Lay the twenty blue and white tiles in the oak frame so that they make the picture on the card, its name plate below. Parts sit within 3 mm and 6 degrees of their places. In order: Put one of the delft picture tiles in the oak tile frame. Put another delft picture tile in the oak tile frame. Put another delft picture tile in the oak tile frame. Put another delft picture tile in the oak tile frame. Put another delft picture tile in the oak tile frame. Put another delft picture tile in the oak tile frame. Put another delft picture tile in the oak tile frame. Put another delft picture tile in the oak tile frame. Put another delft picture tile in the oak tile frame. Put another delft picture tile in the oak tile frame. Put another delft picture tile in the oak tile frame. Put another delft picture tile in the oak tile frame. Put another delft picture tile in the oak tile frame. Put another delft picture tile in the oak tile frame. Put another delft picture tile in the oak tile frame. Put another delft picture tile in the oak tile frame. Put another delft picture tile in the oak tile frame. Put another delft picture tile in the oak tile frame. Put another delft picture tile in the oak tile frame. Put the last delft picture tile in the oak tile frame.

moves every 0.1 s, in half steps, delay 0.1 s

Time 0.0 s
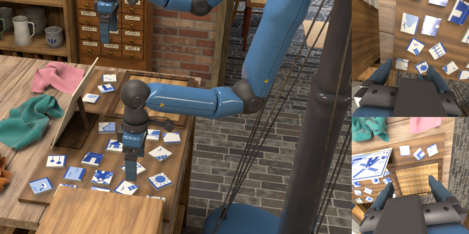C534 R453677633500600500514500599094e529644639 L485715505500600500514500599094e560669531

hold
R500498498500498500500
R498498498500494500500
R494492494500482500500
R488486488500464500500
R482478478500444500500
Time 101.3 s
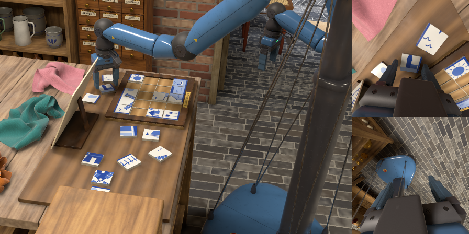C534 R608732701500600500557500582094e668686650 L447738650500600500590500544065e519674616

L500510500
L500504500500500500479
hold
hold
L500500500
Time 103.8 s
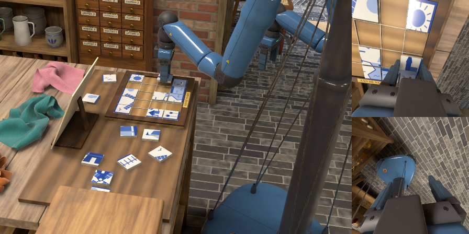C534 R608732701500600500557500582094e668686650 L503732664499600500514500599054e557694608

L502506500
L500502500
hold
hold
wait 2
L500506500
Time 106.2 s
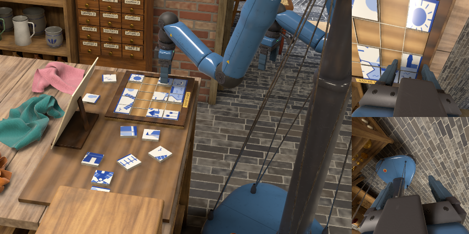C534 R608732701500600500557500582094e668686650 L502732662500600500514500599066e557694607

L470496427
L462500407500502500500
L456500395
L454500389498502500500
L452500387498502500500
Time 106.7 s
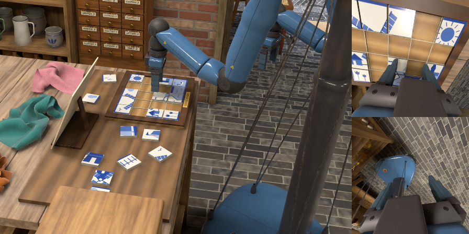C534 R608732701500600500557500582094e668686650 L494731642500600501515499599066e558695600

L452500387
L452500387498502500500
L452500387
L452500387498502502500
L450500387
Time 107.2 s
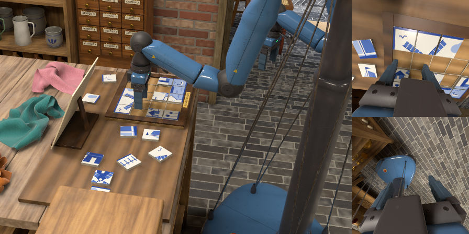C534 R608732701500600500557500582094e668686650 L479731608500600500517499599066e554695593

L450500387500502500500
L452500387500502500500
L450498387498502502500
L450498387
L450498387498502500500
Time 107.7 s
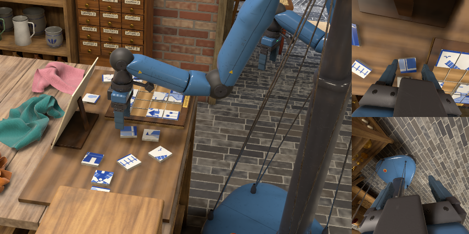C534 R608732701500600500557500582094e668686650 L466731577500600501518499598066e542691585

L448500389
L448508393498502500500
L452516403
L460514423498502502500
L469508445
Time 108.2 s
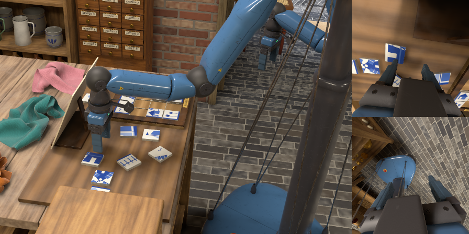C534 R608732701500600500557500582094e668686650 L453734549500600501520499598066e527683573

L479504466
L490500486
L498500496
L500500500500500500500
L500500500
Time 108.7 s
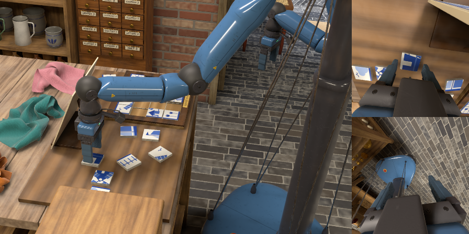C534 R608732701500600500557500582094e668686650 L449735543500600500521500598066e524680571

hold
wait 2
L500510500
L500520500
L500522500
L500516500500502500500
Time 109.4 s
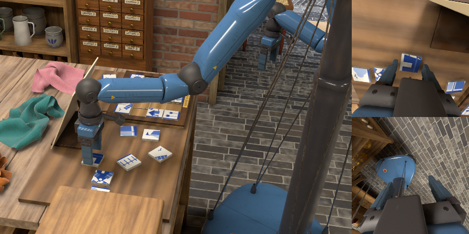C534 R608732701500600500557500582094e668686650 L449738543500600500521500598066e524680571

L500510500
L500504500500500500478
hold
L500500500
hold
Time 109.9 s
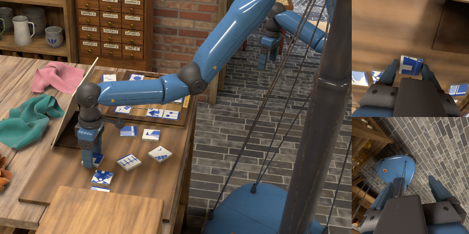C534 R608732701500600500557500582094e668686650 L449740543500600500521500598066e524680571

hold
hold
L500496500
L500484500
L500470500
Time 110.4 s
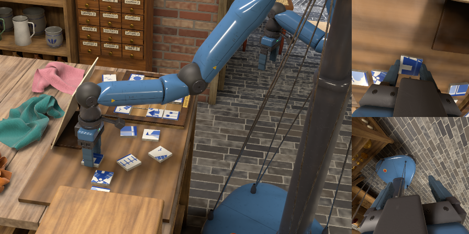C534 R608732701500600500557500582094e668686650 L449739543500600500521500598054e524680571

L502464502500498500500
L508466510500494500500
L517476526500484500500
L527486543500474500500
L541494567500460500500
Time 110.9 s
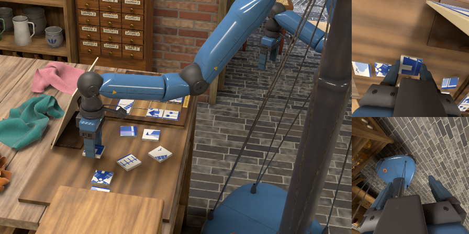C534 R608732701500600500557500582094e668686650 L452731546500600500512500599054e528683574

L554500585500448500500
L560500597500442498500
L562500603502440498500
L562500603502438500500
L562500603502438500500
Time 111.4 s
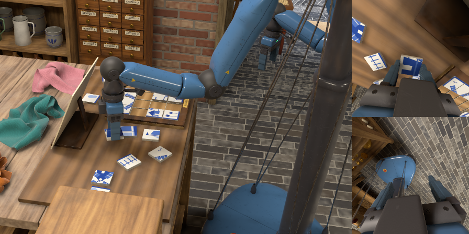C534 R608732701500600500557500582094e668686650 L467731571500600499462500593054e545693586

L562500603502438500500
L562502603502438500500
L564502605502436498500
L562500605502436498500
L558500601502440500500
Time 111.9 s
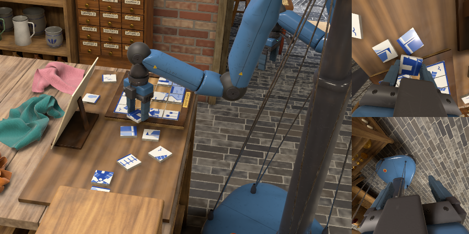C534 R608732701500600500557500582094e668686650 L484731599500600500417500555054e562696592

L554500593502446500500
L546502575502456500500
L533504555500466498500
L519506534500480498500
L508508516502490500500
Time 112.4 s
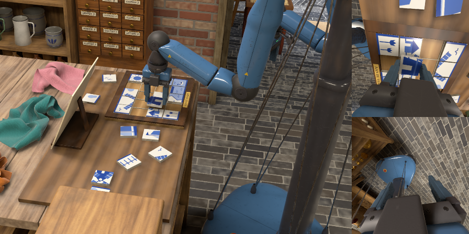C534 R608732701500600500557500582094e668686650 L496731618500600499402500518054e568697592

L502506506
L500504502
hold
hold
hold
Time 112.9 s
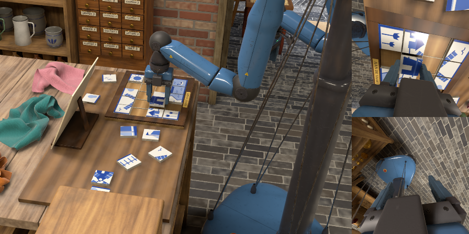C534 R608732701500600500557500582094e668686650 L497733620500600500401500514054e568697592

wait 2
L500508500
L500516500
L500516498
L500512500
L500508500
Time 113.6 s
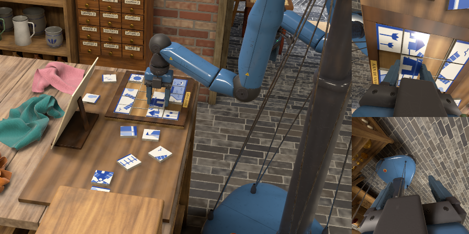C534 R608732701500600500557500582094e668686650 L497736620500600500401500514054e569697592

L500504500500500500512
hold
hold
hold
hold
